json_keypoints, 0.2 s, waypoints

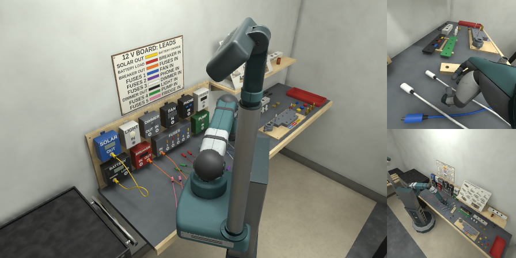R 68 -693 863, 45 -31 -84, -64 -77 -5, 14, tips 17 26 107, 17 67 108, 7 43 74. Base. Camera -70 752 1951, 20 -80 -57, -97 -24 0
{"arm": {"points": [14.4, -655.6, 963.5, 78.6, -680.2, 863.7, 57.1, -706.1, 862.0], "thumb": [17.4, 26.4, 106.6], "index": [17.2, 66.8, 107.7], "middle": [6.6, 43.4, 74.0]}, "base": [0.0, 0.0, 0.000]}

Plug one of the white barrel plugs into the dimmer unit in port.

{"arm": {"points": [13.9, -656.1, 962.0, 75.7, -677.7, 860.3, 56.1, -702.5, 858.5], "thumb": [17.4, 28.4, 105.6], "index": [17.2, 64.8, 106.7], "middle": [6.6, 43.4, 74.1]}}
